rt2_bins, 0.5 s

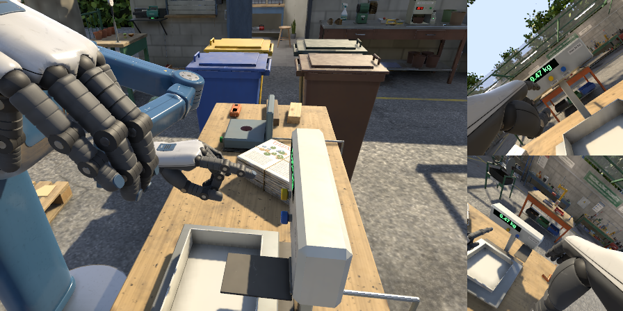R 621 -485 552, 0 0 -100, 100 0 0, 136, tips 21 -15 175, 30 148 177, 6 149 178, -18 150 173, -40 147 146. L 705 -169 263, 59 1 -81, -81 -1 -59, 13, tips 35 -86 162, 37 -187 154, 7 -54 149, -14 -51 144, -39 -106 155. Camera 840 -755 731, -13 85 -51, 99 14 -2

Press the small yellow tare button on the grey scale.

0 128 128 128 128 128 128 0 128 128 128 128 128 128 128 128 128 128 128 128 128 128 128 152 98 110 128 117 129 217 128 128 128 128 118 117 128 128 128 128 128 128 128 128 128
